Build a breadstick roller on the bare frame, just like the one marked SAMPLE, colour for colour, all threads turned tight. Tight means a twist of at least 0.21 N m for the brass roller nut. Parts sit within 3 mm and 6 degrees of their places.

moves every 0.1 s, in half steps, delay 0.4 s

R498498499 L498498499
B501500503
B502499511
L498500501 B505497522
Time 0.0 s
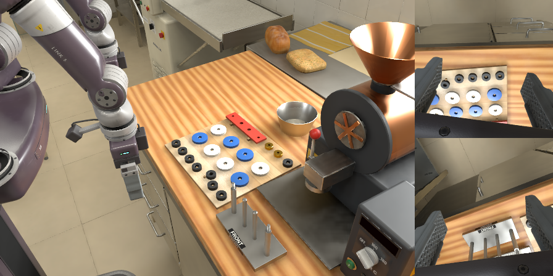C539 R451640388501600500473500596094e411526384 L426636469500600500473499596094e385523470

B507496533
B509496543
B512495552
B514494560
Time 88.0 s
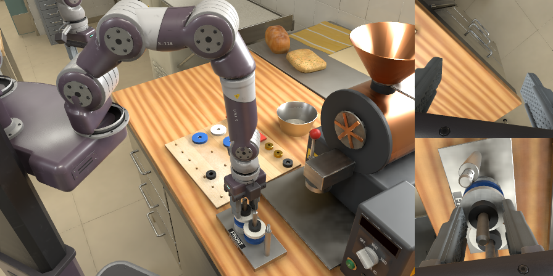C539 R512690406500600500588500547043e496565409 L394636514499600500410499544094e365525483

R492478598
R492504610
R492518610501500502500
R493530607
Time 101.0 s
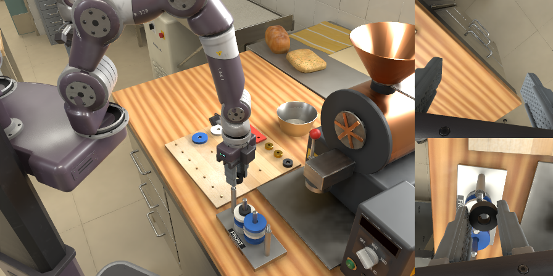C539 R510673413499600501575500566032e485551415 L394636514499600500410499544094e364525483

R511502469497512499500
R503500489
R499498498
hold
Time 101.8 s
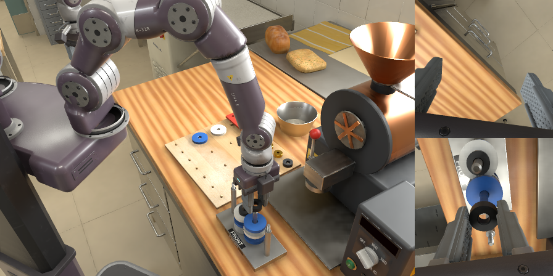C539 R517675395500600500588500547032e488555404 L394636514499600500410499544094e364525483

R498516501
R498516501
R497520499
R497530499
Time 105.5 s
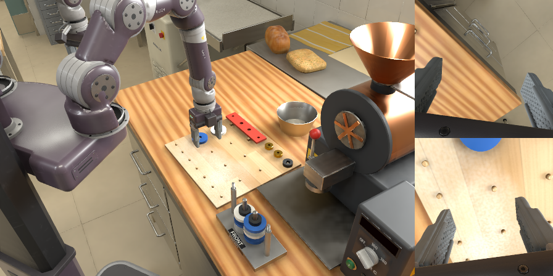C539 R485697490500600499588500547072e471574476 L394636514499600500410499544094e364525483

hold
hold
hold
hold
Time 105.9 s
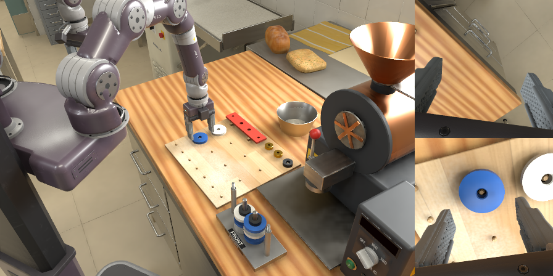C539 R480702504500600499588500547072e466580482 L394636514499600500410499544094e364525483

hold
R495514503
R493528504
R495532503
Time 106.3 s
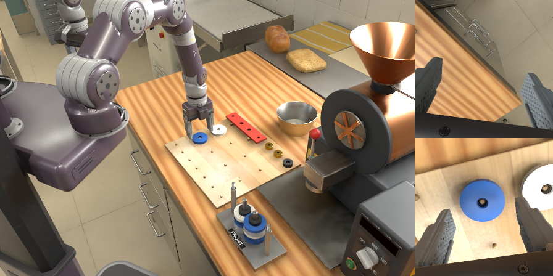C539 R480702506500600500588500547072e466580483 L394636514499600500410499544094e364525483

R496528502
R497514499
hold
R499498498
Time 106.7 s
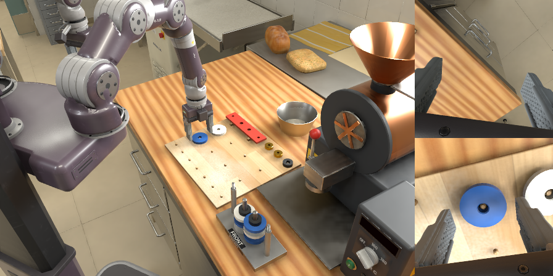C539 R479705506500600500588500547072e466584483 L394636514499600500410499544094e364525483

R499498498500500500460
R499498498500500500460
R499498498500500500460
R499498498500500500490
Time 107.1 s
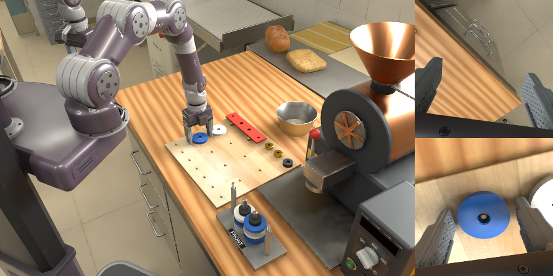C539 R479709507500600500588500547072e466587484 L394636514499600500410499544094e364525483

R499494498500500500490
R497472499500500500490
R499450494
R509436469
R519436441500500500500
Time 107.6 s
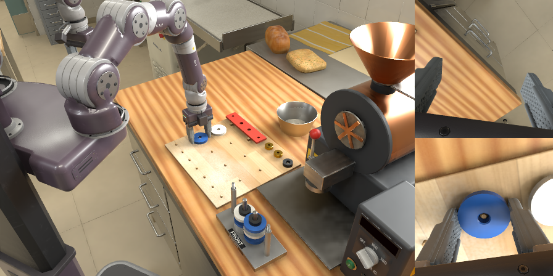C539 R479709507500600500588500547057e466587484 L394636514499600500410499544094e364525483

R525446417
R529460404
R531466398
R531466398
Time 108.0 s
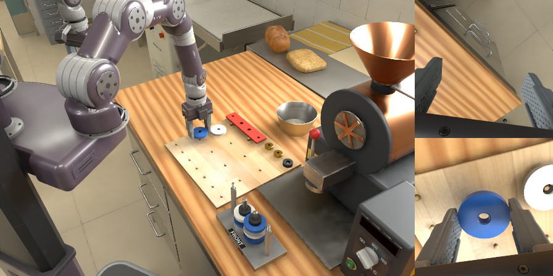C539 R480698502500600501588500547057e467574479 L394636514499600500410499544094e364525483

R531466398
R529466399
R529466399
R529466399
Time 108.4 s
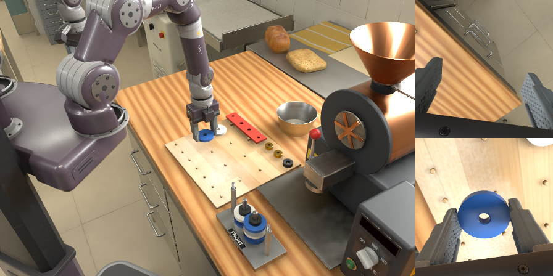C539 R487690482500600501588500547057e475564466 L394636514499600500410499544094e364525483

R531466398
R531466398
R530466401
R531466398
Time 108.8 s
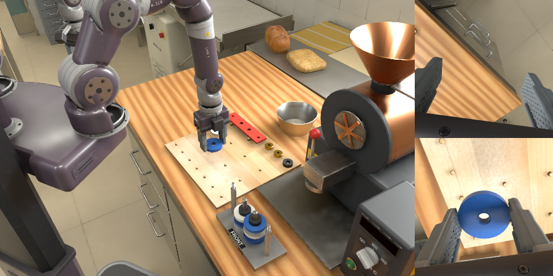C539 R494683461500600501588500547057e481556450 L394636514499600500410499544094e364525483

R530472397
R531482398
R532496396
R533506398
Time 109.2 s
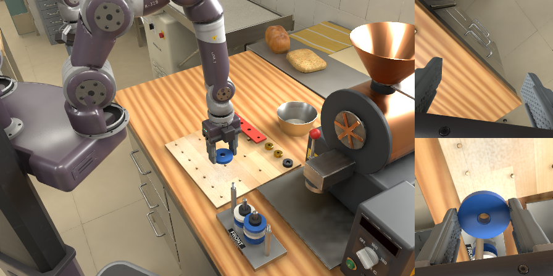C539 R501676439500600501588500547057e484550432 L394636514499600500410499544094e364525483

R526510415
R517510437500500500500
R509504466
R503500487
